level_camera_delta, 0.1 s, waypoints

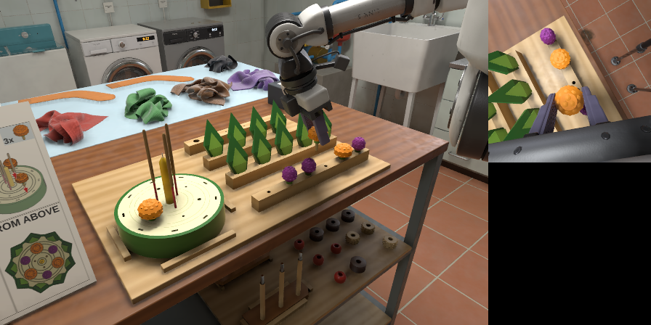R 147 313 662, 35 93 13, 33 1 -94, 38. Base. Camera 1273, -2 50 87, 100 3 0

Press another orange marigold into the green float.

R398464493500510500462 B499500500
